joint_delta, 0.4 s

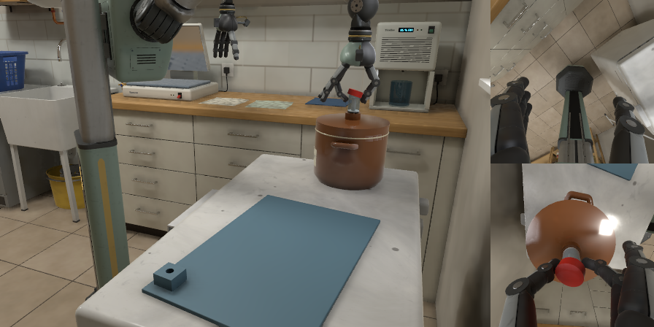R joints -35 135 9 84 -59 38 -32, 520 -538 1091, -2 -1 -100, -81 58 2, 31, tips 0 -27 144, 23 83 143, 0 22 143, -23 88 141. L joints 136 22 -107 120 -69 37 -82, 407 59 1179, 0 0 -100, 0 -100 0, 126, tips 0 76 145, 23 -74 147, 0 -74 147, -23 -74 147. Torso joints 786. Base. Camera -224 -1373 1269, 42 85 -32, 90 -44 0

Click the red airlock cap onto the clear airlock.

R510507497497492511495504t500498500i500502499m500501500r500501499 B500500500
